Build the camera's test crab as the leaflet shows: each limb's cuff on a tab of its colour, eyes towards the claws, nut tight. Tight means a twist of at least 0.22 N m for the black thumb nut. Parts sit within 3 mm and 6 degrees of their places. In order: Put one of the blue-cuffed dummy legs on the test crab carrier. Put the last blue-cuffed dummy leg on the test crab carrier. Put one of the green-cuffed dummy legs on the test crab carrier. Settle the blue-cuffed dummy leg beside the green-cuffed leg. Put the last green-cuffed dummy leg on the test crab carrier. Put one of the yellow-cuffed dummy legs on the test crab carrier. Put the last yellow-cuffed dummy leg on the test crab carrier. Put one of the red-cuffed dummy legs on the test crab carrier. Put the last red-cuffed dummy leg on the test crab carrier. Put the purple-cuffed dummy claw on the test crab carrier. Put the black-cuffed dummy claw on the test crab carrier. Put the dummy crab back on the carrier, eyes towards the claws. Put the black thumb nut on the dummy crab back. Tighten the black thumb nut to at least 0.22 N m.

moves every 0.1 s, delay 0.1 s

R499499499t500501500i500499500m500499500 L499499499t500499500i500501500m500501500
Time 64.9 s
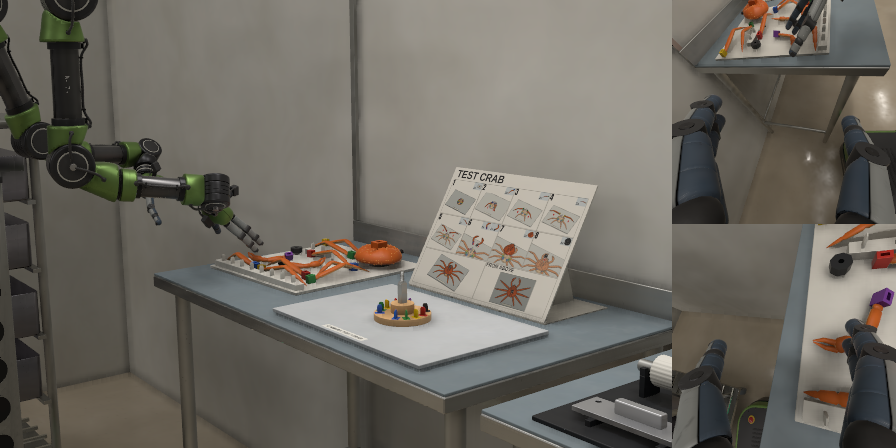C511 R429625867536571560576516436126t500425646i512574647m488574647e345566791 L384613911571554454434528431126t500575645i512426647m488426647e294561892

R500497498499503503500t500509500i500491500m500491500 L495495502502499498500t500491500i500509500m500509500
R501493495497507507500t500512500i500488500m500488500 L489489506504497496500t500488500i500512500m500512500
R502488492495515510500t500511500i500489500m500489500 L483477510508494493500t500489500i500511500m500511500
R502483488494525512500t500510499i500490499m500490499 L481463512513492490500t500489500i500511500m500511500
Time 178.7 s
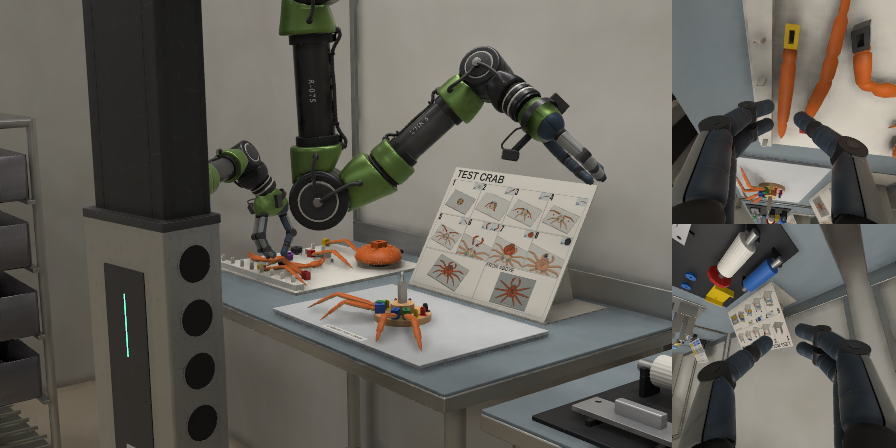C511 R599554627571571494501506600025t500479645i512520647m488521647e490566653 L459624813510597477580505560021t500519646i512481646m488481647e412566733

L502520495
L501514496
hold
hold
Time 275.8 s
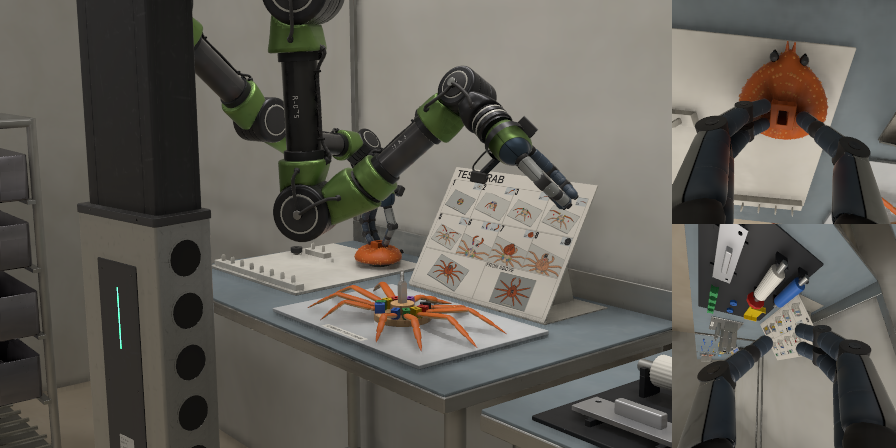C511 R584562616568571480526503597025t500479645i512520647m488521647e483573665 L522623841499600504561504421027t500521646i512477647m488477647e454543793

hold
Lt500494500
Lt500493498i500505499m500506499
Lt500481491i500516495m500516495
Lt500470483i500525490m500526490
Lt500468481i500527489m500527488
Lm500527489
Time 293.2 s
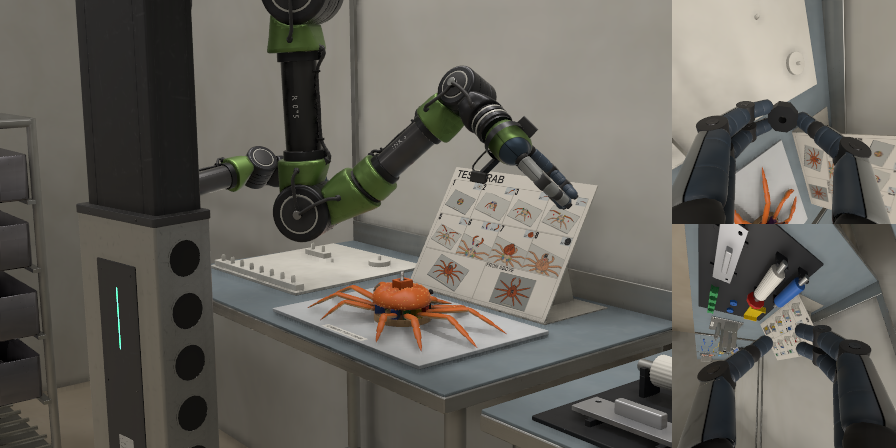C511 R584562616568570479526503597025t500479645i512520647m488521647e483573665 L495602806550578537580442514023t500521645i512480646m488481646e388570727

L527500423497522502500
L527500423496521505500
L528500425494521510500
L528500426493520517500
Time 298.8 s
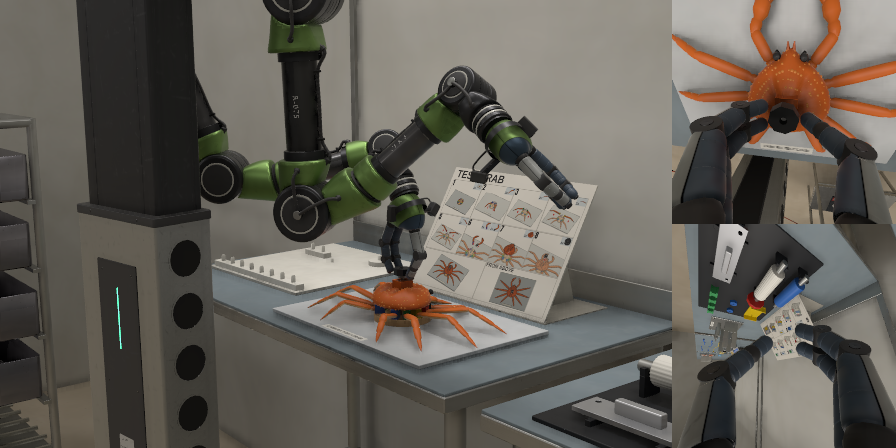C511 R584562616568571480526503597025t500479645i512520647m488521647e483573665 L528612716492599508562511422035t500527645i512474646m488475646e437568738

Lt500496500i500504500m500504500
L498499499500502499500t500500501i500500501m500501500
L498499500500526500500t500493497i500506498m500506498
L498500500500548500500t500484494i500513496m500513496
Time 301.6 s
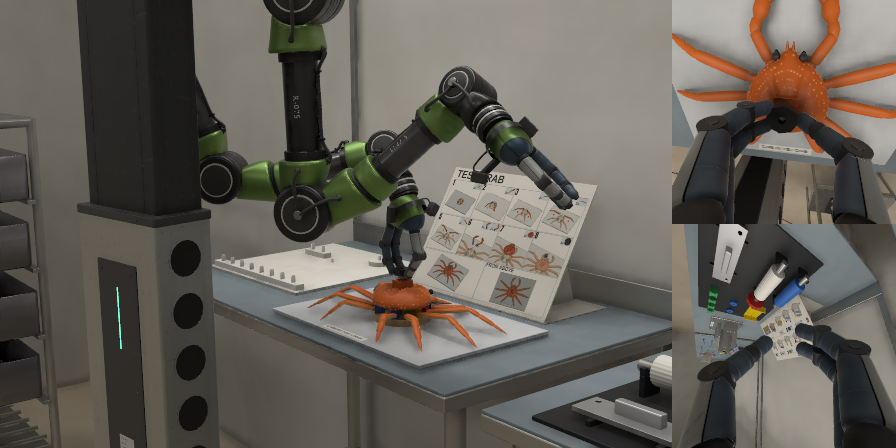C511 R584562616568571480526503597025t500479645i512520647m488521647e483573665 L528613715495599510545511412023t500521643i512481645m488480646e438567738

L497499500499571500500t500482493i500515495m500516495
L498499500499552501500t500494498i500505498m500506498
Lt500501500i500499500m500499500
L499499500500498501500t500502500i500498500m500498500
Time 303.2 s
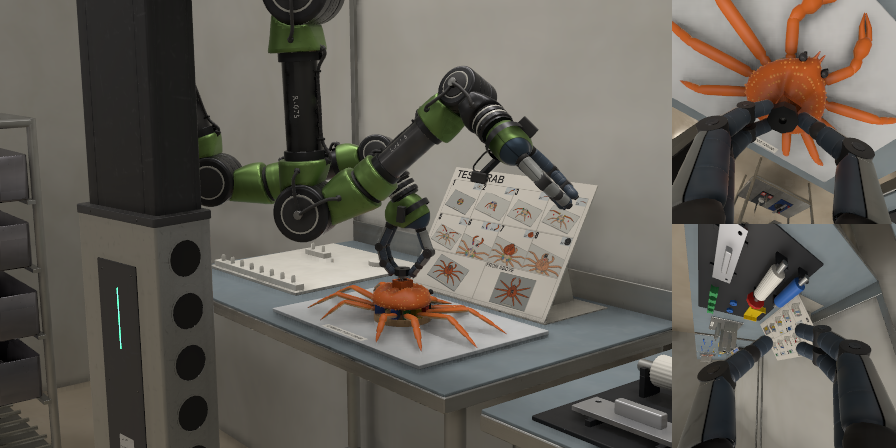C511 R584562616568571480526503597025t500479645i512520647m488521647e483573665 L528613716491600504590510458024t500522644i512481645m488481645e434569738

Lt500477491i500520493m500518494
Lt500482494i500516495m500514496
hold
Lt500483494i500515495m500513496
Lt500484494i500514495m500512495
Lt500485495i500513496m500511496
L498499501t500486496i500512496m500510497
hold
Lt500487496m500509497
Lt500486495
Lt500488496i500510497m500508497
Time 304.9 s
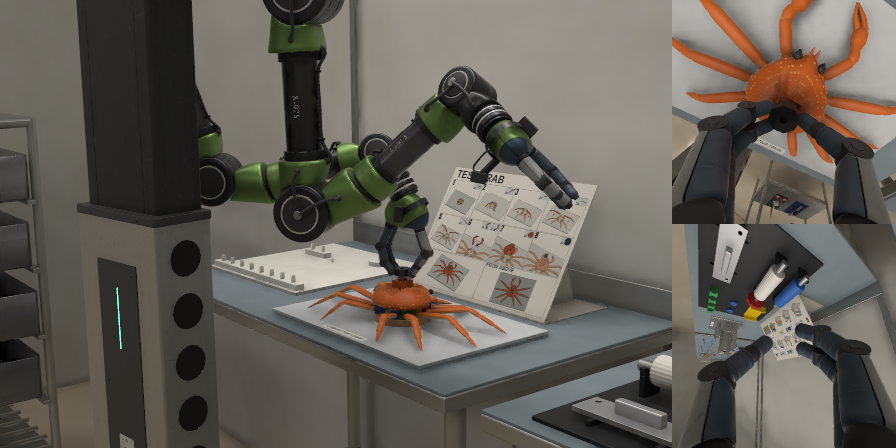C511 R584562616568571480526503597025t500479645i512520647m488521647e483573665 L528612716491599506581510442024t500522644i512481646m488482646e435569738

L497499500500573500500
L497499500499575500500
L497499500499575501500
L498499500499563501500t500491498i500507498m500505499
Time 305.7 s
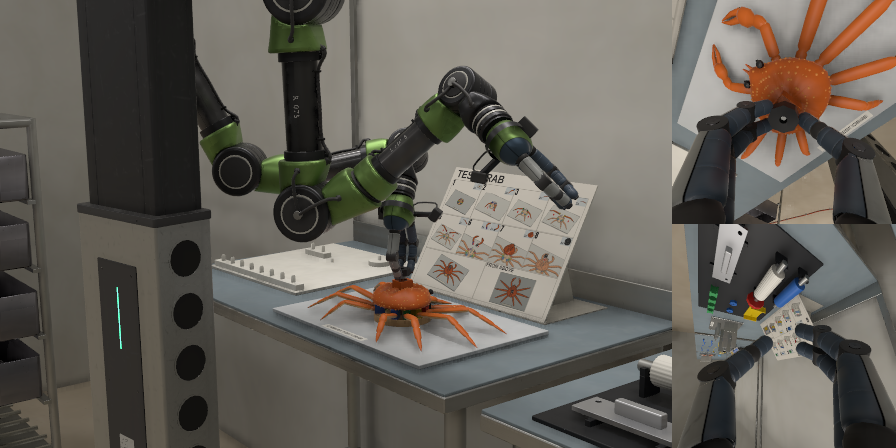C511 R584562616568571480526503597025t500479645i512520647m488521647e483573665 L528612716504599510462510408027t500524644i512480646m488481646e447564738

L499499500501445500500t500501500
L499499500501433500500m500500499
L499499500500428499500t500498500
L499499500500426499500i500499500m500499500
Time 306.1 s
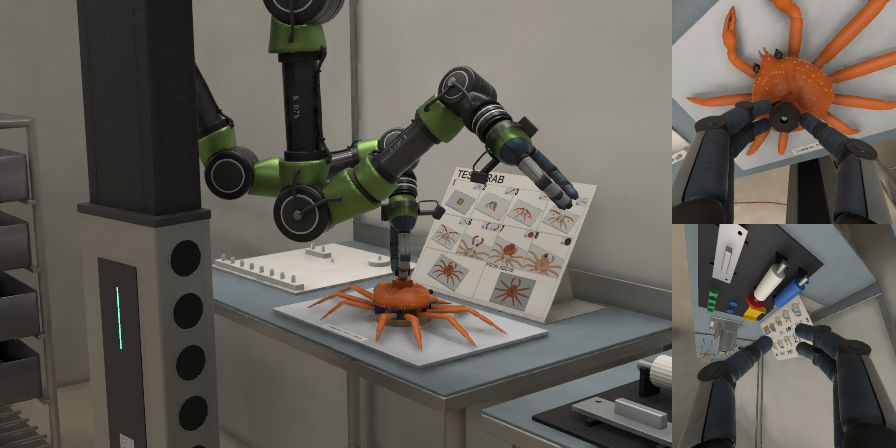C511 R584562616568571480526503597025t500479645i512520647m488521647e483573665 L528612716497599511514511402030t500526644i512478646m488479646e442566738

L499499500500426498500t500499500i500497500m500497500
L500499500500438498500t500498500i500502500m500500501
L500499500500460498500t500487497i500511497m500509498
L499500499500488499500t500476491i500521493m500519494
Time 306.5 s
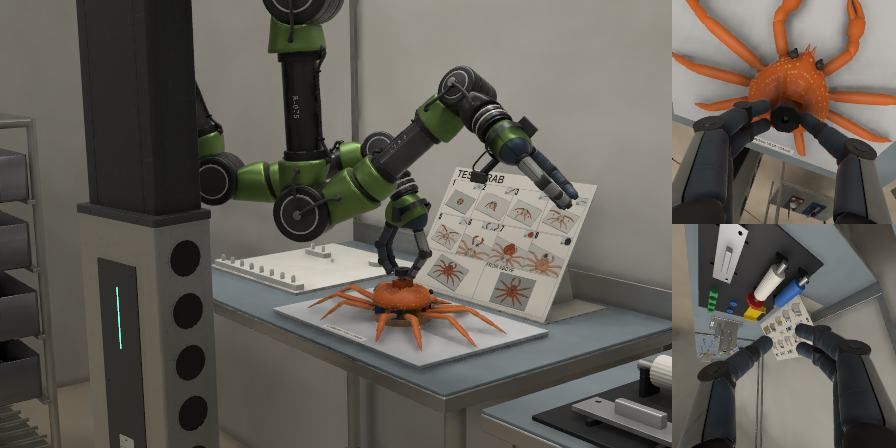C511 R584562616568571480526503597025t500479645i512520647m488521647e483573665 L528612716490599506582511444031t500526645i512477646m488478646e435568738

L498500499500515499500t500469485i500525490m500524490
L498499500500538500500t500476489i500520492m500517493
L497499500500556500500t500479492i500520493m500515495
L497499500500567500500t500480492i500519493m500514495
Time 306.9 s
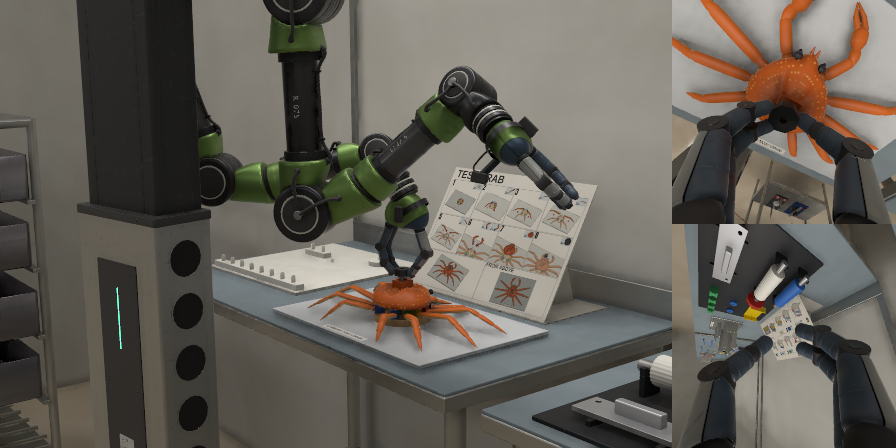C511 R584562616568571480526503597025t500479645i512520647m488521647e483573665 L528613716491599506581511442022t500521644i512481646m488483645e435569738

L497499500499573500500t500481493i500518494m500513496
L498499500499575501500t500482493i500517494m500512496
L498499500499576501500t500483494i500516495
L498499500498563501500t500491497i500508497m500506498
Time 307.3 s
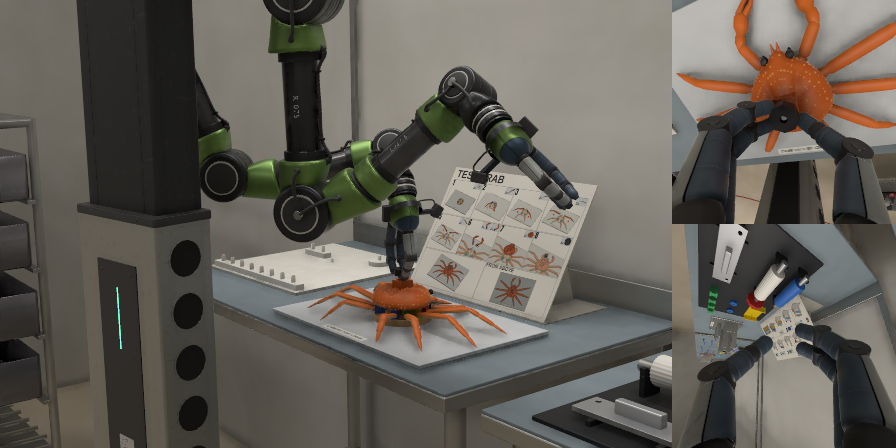C511 R584562616568571480526503597025t500479645i512520647m488521647e483573665 L528613716498599511516512402023t500522644i512481646m488483645e441566738

L498499500498541501500t500499500i500501500m500501500
L498499499499513501500t500501500i500499500m500499500
L498499499500486500500t500502500i500498500m500498500
L499500499500463500500t500502500m500498500
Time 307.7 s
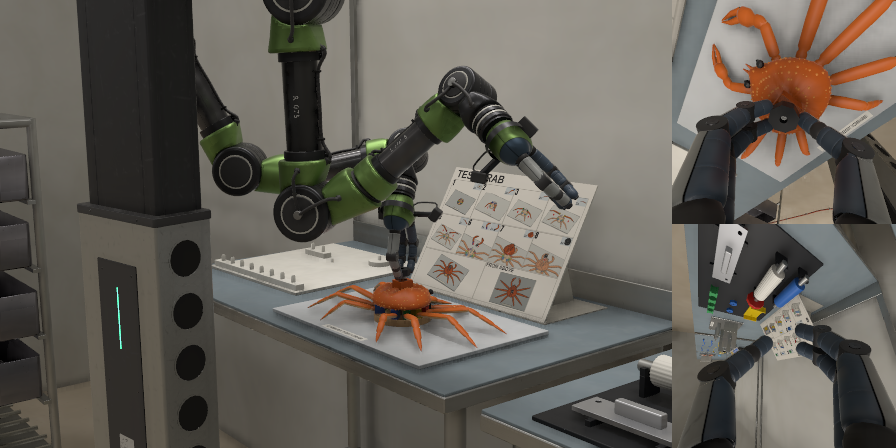C511 R584562616568571480526503597025t500479645i512520647m488521647e483573665 L528612716504599510462510408026t500523644i512479646m488482646e447564738

L499500500500445500500
L500499500500434500500i500499500
L499499500500428499500
L500499500500426499500
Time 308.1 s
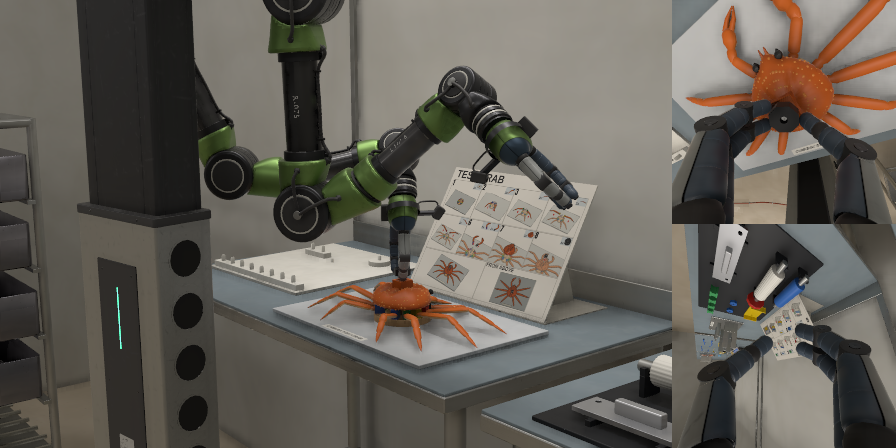C511 R584562616568571480526503597025t500479645i512520647m488521647e483573665 L528613716497599511514511402030t500525644i512478646m488479646e442566738

L499499500500426499500i500499500m500499500
L500499500500438498500t500498500i500502500m500501500
L500499499500460498500t500487496i500511497m500509497
L499499499500488498500t500476490i500520493m500519493
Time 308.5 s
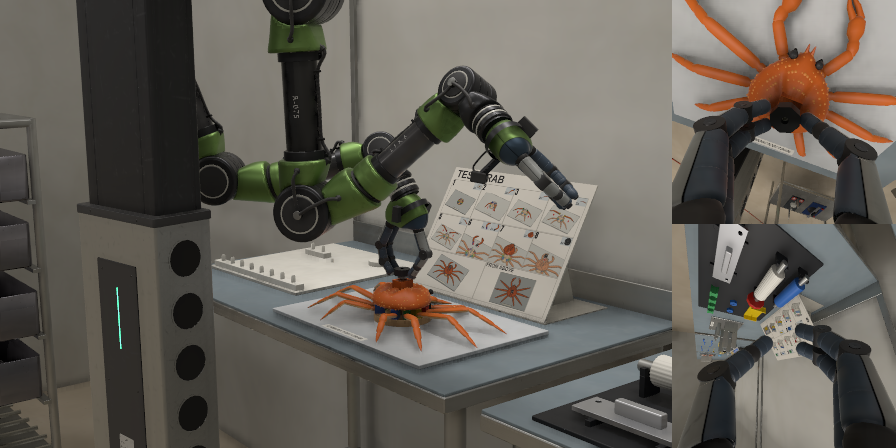C511 R584562616568571480526503597025t500479645i512520647m488521647e483573665 L528612716490599506582512444030t500526645i512477646m488479646e435568738

L498499499500515499500t500474489i500521492m500521492
L497499499500537500500t500476490m500519493
L497499499500555500500t500476490i500521492m500519493
L497499499499567500500t500475490
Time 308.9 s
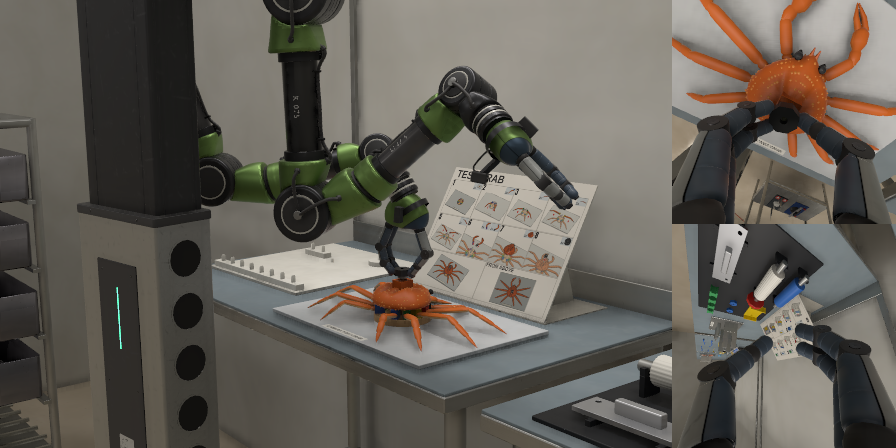C511 R584562616568571480526503597025t500479645i512520647m488521647e483573665 L528613716491599506581511442022t500522643i512481646m488483645e434569738

L497499499499573500500t500474489m500520492
L497499499499575501500t500475490i500520492m500519493
L497499500499575501500t500477490i500519492m500518493
L497499500499562501500t500488496i500510497m500509497
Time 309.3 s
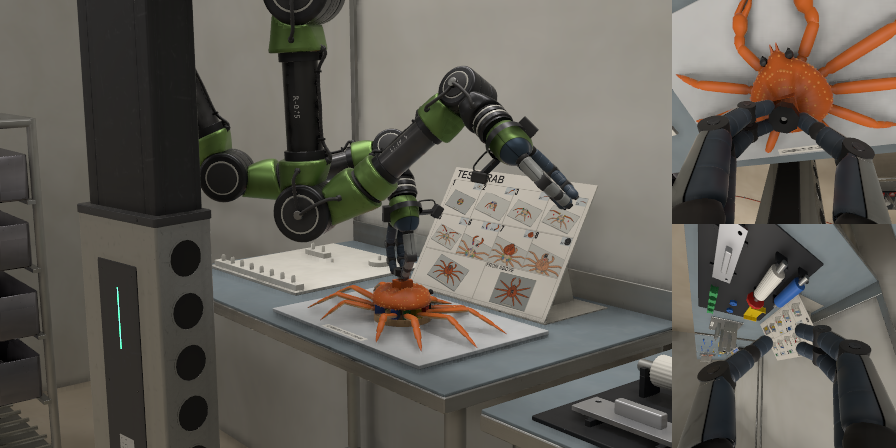C511 R584562616568571480526503597025t500479645i512520647m488521647e483573665 L528613716498599511515511402022t500521643i512481646m488483645e441566738

L497499500499540501500t500501500i500501500m500501500
L498499499499512500500t500502500i500499500m500499500
L498499499499486500500t500502500i500498500m500498500
L499499499500462500500
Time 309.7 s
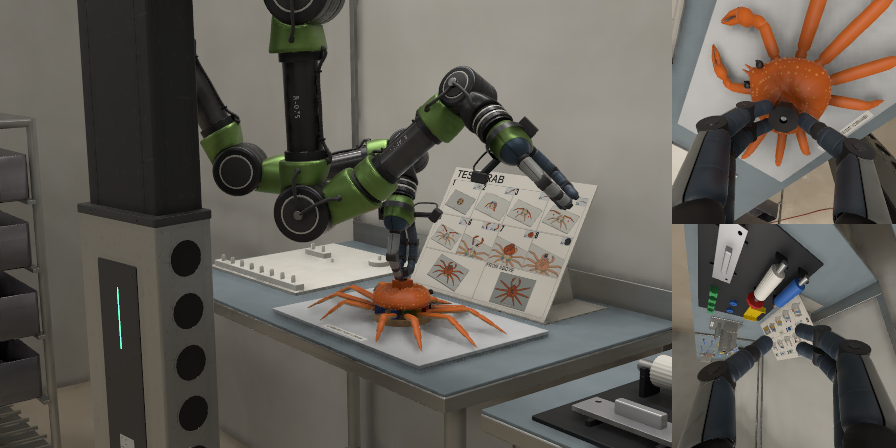C511 R584562616568571480526503597025t500479645i512520647m488521647e483573665 L528613716504599510461510408026t500523644i512479646m488481646e447564738

L499500500500444500500
L500499500500433500500i500501499
L500499500500428499500
L500499500500426499500
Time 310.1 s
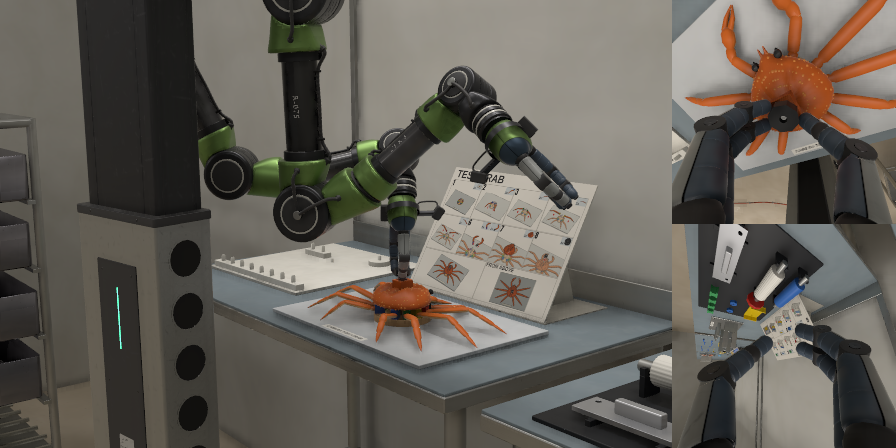C511 R584562616568571480526503597025t500479645i512520647m488521647e483573665 L528613716497599511514511402029t500525644i512478646m488480646e442566738

L500499500500425499500
L500499500500438498500t500497500i500503500m500503499
L500499500500460498500t500484496i500512497m500513496
L499499500500481499500t500472488i500521492m500522491
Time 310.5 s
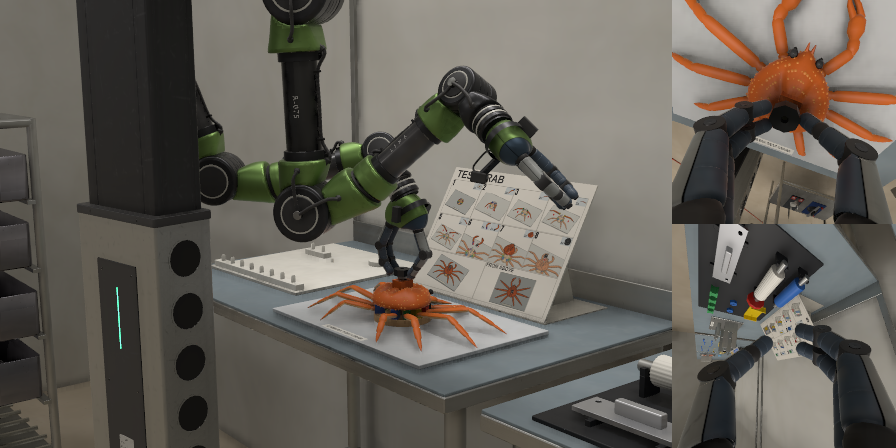C511 R584562616568571480526503597025t500479645i512520647m488521647e483573665 L528613716490599506582511444029t500525644i512479645m488480646e435568738

Lt500477491i500517494m500518493
Lt500479492i500516495m500517494
Lt500477491i500518494m500520493
Lt500480493i500515495m500517494
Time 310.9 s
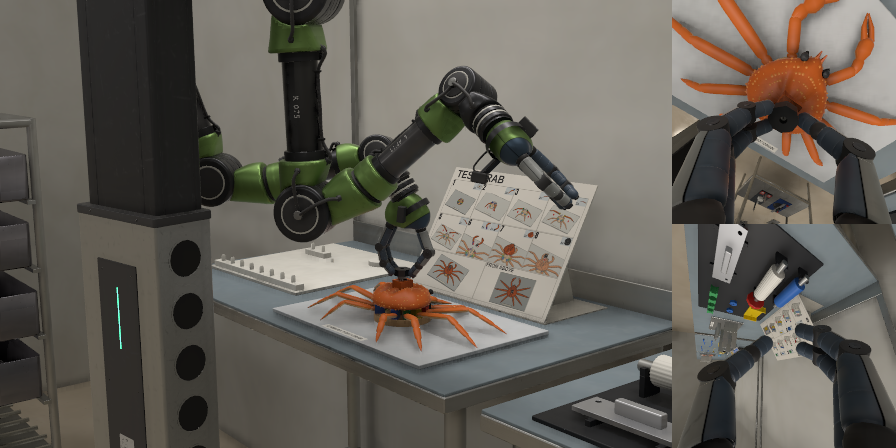C511 R584562616568571480526503597025t500479645i512520647m488521647e483573665 L528613716490599504590511458024t500523644i512482646m488482646e434569737

hold
L498499500500502499500t500482493i500513495m500515494
L499500500500514499500t500482494m500514495
L498500500501529499500t500483494i500512496
L498500500501548499500
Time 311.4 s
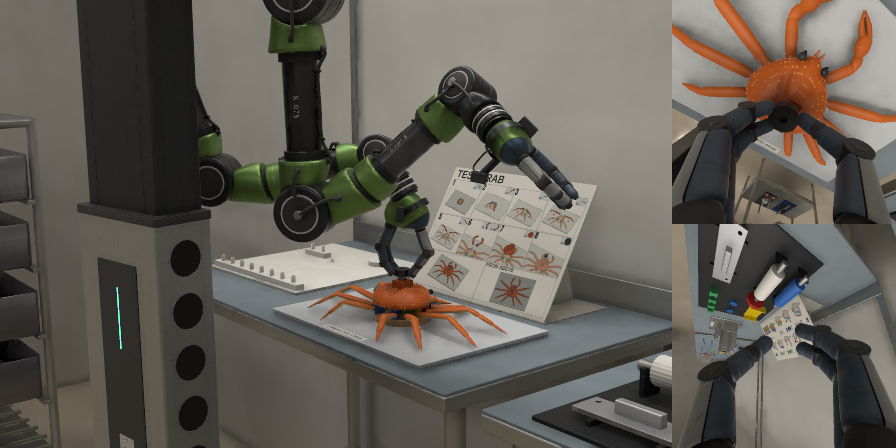C511 R584562616568571480526503597025t500479645i512520647m488521647e483573665 L528613716491599505587510451024t500523644i512481646m488482646e434569738

L498500500500562500500t500480493i500514495m500515495
L498500500500570500500t500478492i500516494m500517494
L498500500499574500500t500476490i500518493m500519493
L498500500499575500500
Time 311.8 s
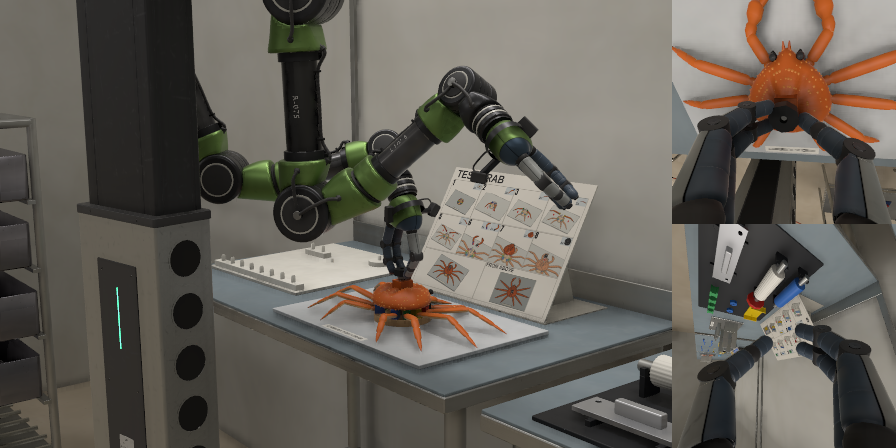C511 R584562616568571480526503597025t500479645i512520647m488521647e483573665 L528613716497599511536511407024t500523644i512482646m488482646e438568738

L498500500499572501500t500482493i500514495m500514495
L498499500499552501500t500494499i500505499m500505499
Lt500501500i500499500m500499500
L499500499500498501500t500502500i500498500m500498500
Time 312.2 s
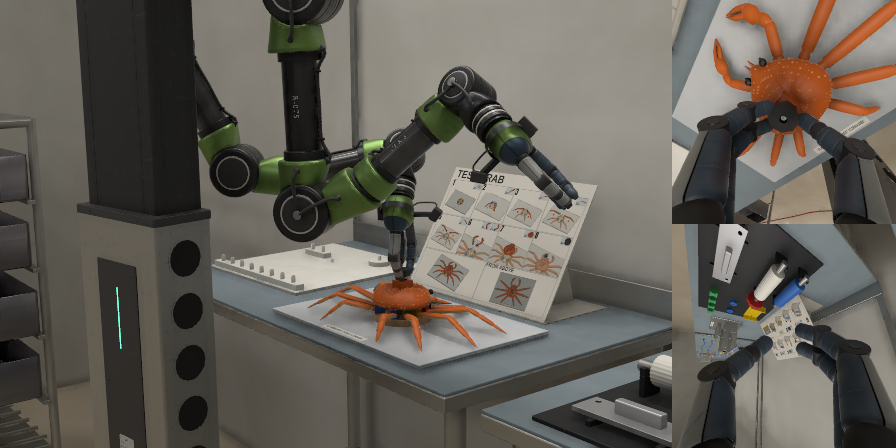C511 R584562616568571480526503597025t500479645i512520647m488521647e483573665 L528613716504599510465511407025t500523644i512481646m488482646e446564738

L499500499500475500500t500502500
L499500499500453500500
L499500500500438500500
L499499500499430499500t500498500
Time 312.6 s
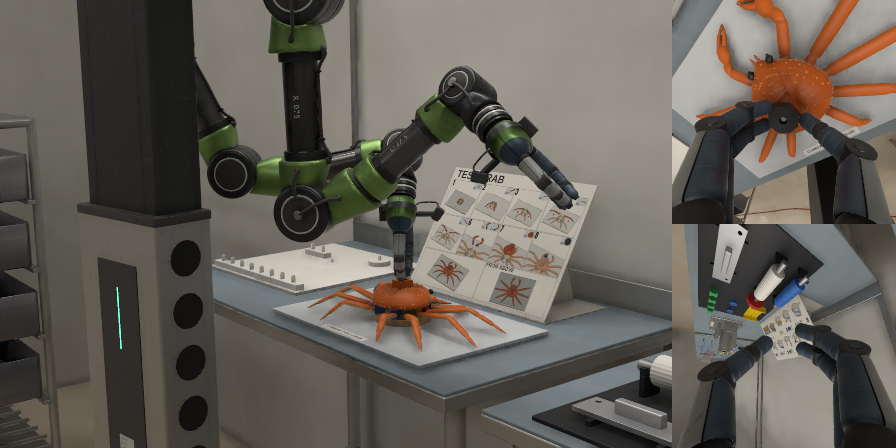C511 R584562616568571480526503597025t500479645i512520647m488521647e483573665 L528613716501599511494511401029t500525644i512479646m488479646e444565738

L499499500499426499500
L499499500499426498500t500497500
L500499500500429498500t500502501i500499501m500499501
L500499500500449498500t500490497i500508498m500508498
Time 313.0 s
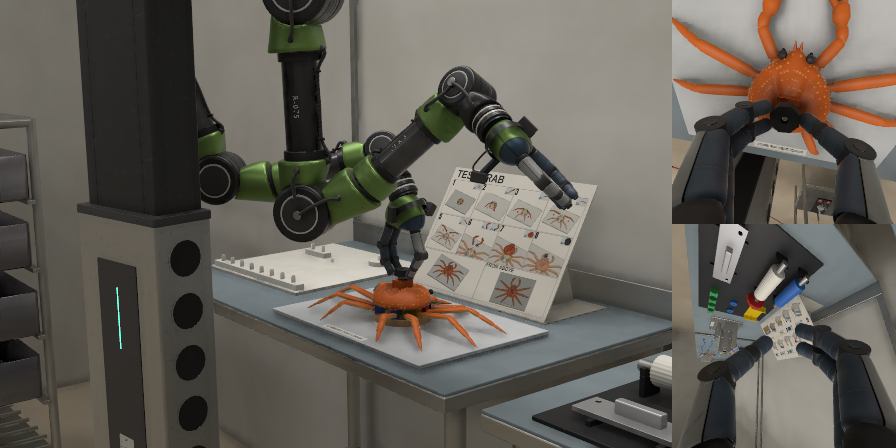C511 R584562616568571480526503597025t500479645i512520647m488521647e483573665 L528613716492599508570511429028t500525644i512479646m488480646e436568738

Lt500477491i500518494m500518494
L499499500500503499500t500468484i500525489m500525489
L498499500500526500500t500472487i500522491m500521491
L498499500500547500500t500474488
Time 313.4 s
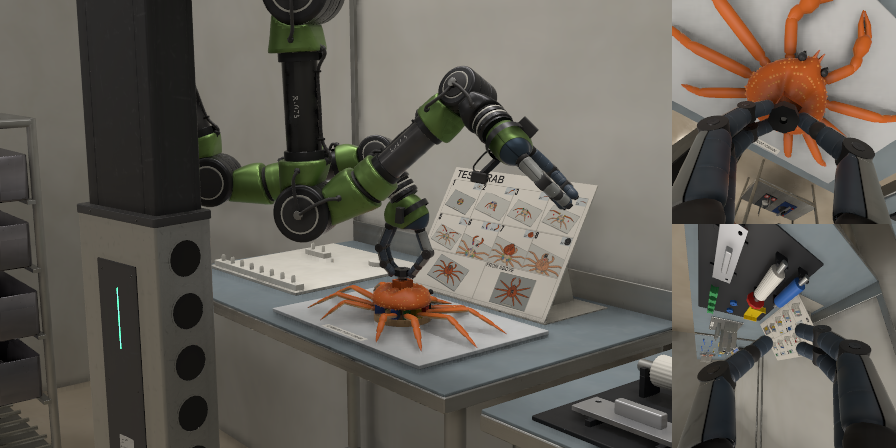C511 R584562616568571480526503597025t500479645i512520647m488521647e483573665 L528613716492599505587510451022t500522643i512481646m488483645e433569738

L498499500500562500500t500476490i500521492m500519493
L498499500500571500500t500477491i500520492m500518493
L498499500500575500500t500478491m500517493
L498499500499576500500i500519493m500516494
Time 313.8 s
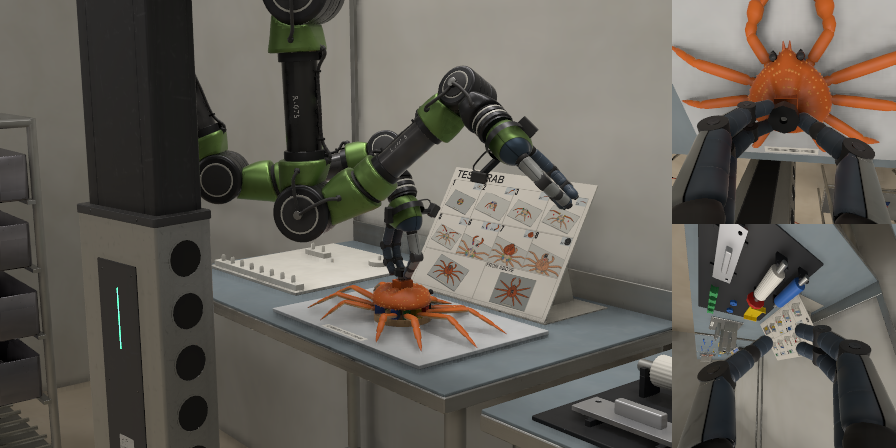C511 R584562616568571480526503597025t500479645i512520647m488521647e483573665 L528613716497599511537511408023t500522644i512481646m488483645e437568738

L498499500499572501500t500484494i500514495m500512495
L498498500499553501500t500494499i500505499m500504499
Lt500501500i500499500m500499500
L499499499499499501500t500502500i500498500m500498500
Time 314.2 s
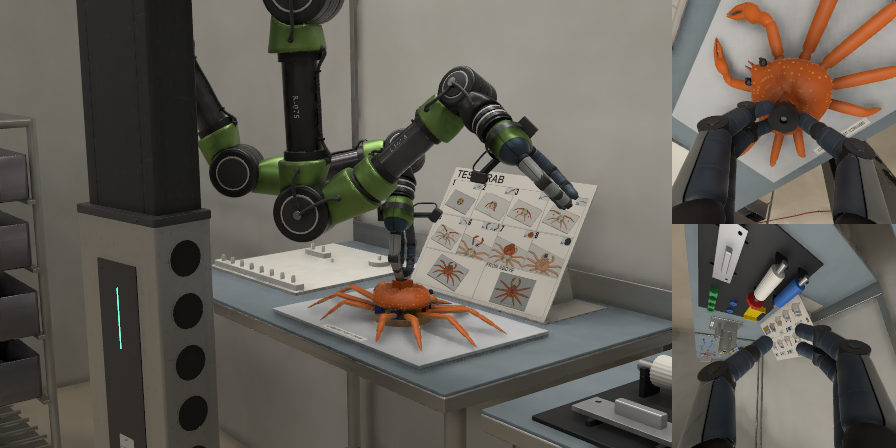C511 R584562616568571480526503597025t500479645i512520647m488521647e483573665 L528613716505599510465511407024t500523644i512481646m488482646e445564738

L499499499499475500500
L499499499500453500500
L499499500500438500500
L499499500499430500500
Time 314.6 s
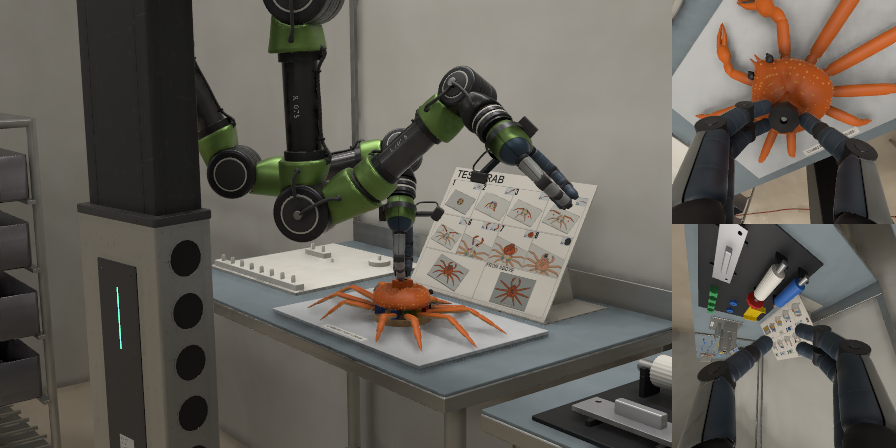C511 R584562616568571480526503597025t500479645i512520647m488521647e483573665 L528613716501599511494511401029t500525644i512479646m488480646e444565738

L500499500499427499500
L499500500499426499500
L500499500500430498500t500503502i500499501m500498501
L500499499500449498500t500490498i500508498m500508498
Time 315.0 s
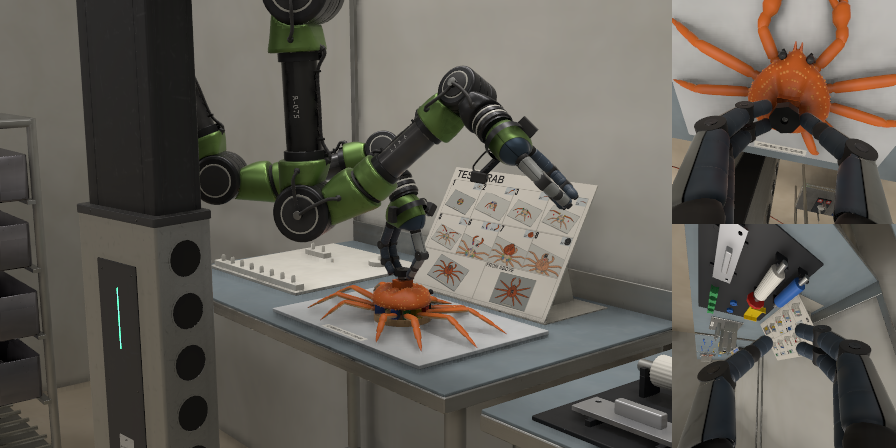C511 R584562616568571480526503597025t500479645i512520647m488521647e483573665 L528613716492599508570511429029t500526644i512479646m488480646e436568738

L499499499t500477492i500518494m500518494
L499499499500502499500t500468484i500526489m500526489
L498499499500526500500t500473487i500523490m500523490
L498499499500548500500t500475489i500522491m500521491
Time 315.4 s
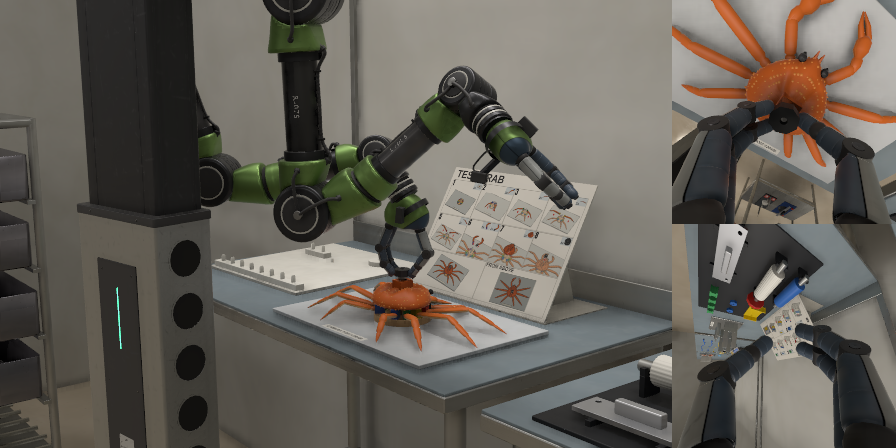C511 R584562616568571480526503597025t500479645i512520647m488521647e483573665 L528613716491599505587510452022t500522643i512481646m488483646e433569738

L497499499500562500500t500477491i500521492m500520492
L497499499500570500500t500479492i500520493m500519493
L497499499500573500500t500480492i500519493m500518493
L497499499500575500500t500480493i500517494m500516494
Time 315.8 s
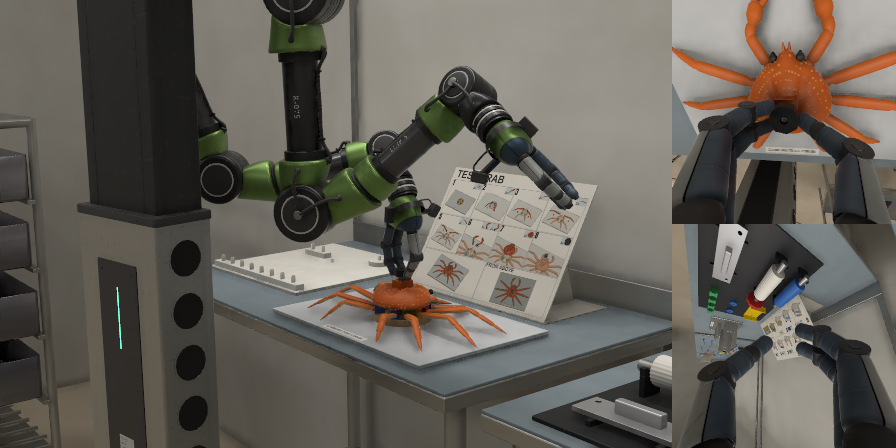C511 R584562616568571480526503597025t500479645i512520647m488521647e483573665 L528613716497599511536511407023t500522644i512481646m488483646e438568738

L497499499499571501500t500485495i500513496m500512496
L497499499499552501500t500495499i500505499m500504499
Lt500501500i500499500m500499500
L498499499499498500500t500502500i500498500m500499500
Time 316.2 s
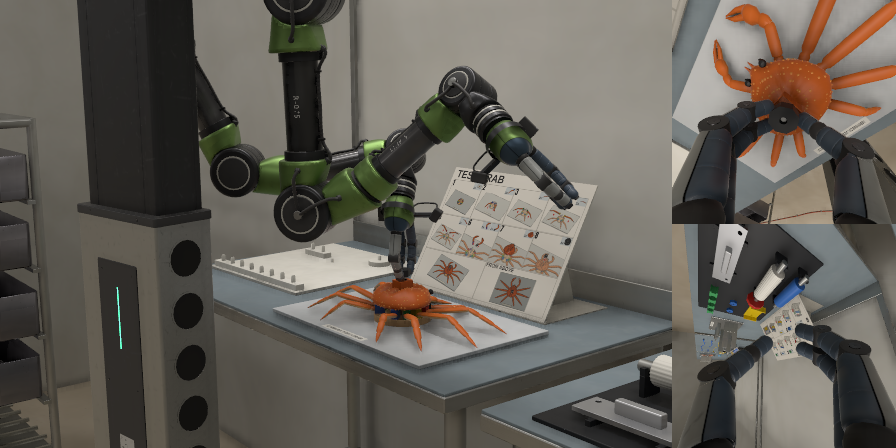C511 R584562616568571480526503597025t500479645i512520647m488521647e483573665 L528613716505599510464511407024t500523644i512480647m488482646e446564738

L498500500500474500500t500503500m500499500
L499500500500452500500t500502500
L500499500500437500500t500501500i500500499m500500499
L500499500499429499500t500499499
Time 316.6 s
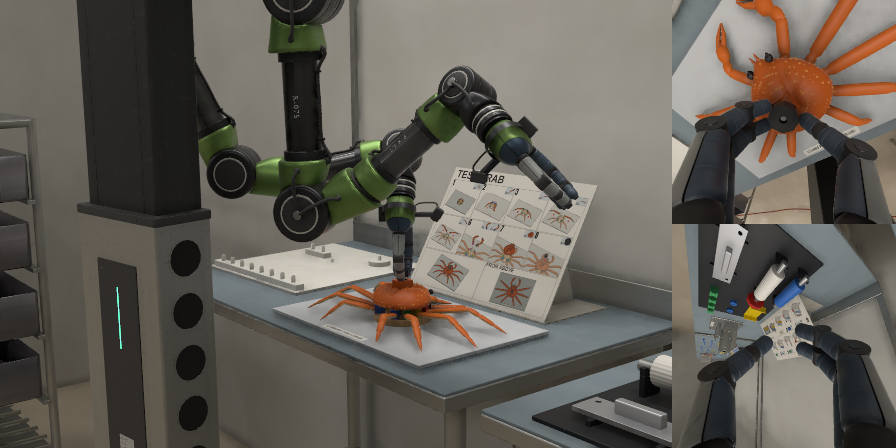C511 R584562616568571480526503597025t500479645i512520647m488521647e483573665 L528613716501599511494511401029t500525644i512478647m488480646e444565738

L500499500499426499500t500498500
L500499500499426499500t500498500
L500499500500430498500t500504502i500501501m500500501
L500499500500449498500t500495499i500505499m500504499
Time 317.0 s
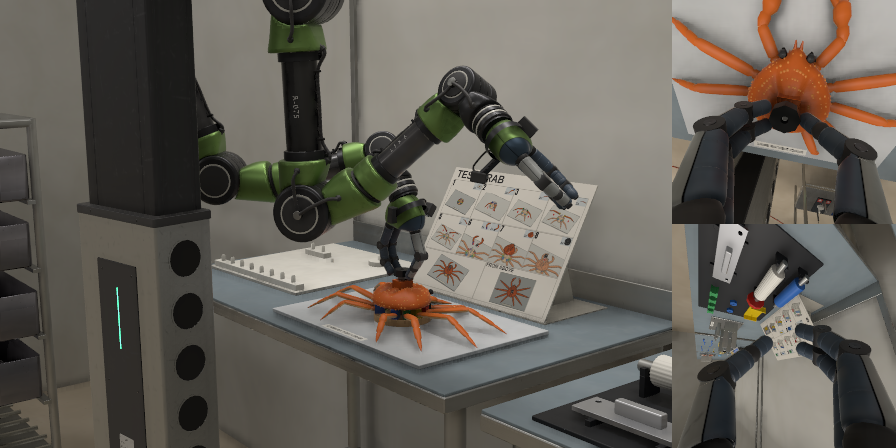C511 R584562616568571480526503597025t500479645i512520647m488521647e483573665 L528613716492599508570511430029t500525644i512478646m488480646e436568738

L500499500500471498500t500483494i500513496m500513496
L499499500500488499500t500470487i500523491m500523491
Lt500474489i500519493m500521492
Li500520493m500522492
